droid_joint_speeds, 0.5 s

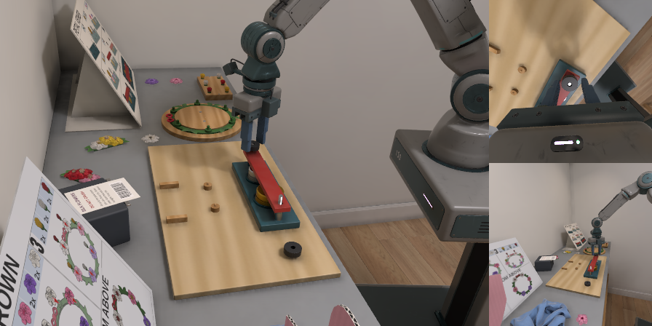R joints 25 34 36 108 -27 47 -113, 545 18 88, 0 -1 -100, -67 -74 0, 42. Torso joints 478. Camera 639 969 586, -7 -86 -50, -100 4 7

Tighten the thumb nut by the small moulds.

[0.27, 0.16, 0.40, -0.01, -0.33, 0.14, -1.47, 0.80, 0.000]
